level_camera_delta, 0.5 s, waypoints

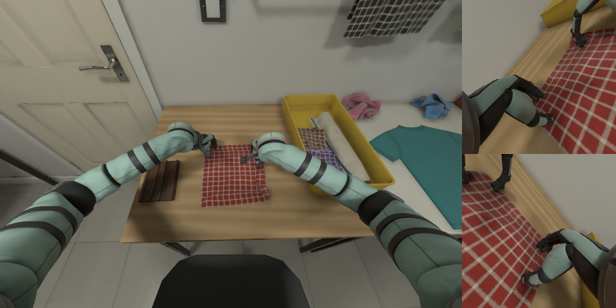R 95 538 383, 1 100 0, -7 0 100, 58, tips 13 4 104, 18 74 105, 3 75 106. L -79 537 409, 13 99 -3, -34 1 -94, 37, tips 13 -14 105, 17 -64 106, 3 -64 105. Base. Head 0 46. Camera 550, 0 80 59, 100 0 0

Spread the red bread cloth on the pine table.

R508500502500499501499i500501500m500500500 L499504499499500500502t499500500i500500500m499497501 B500500499
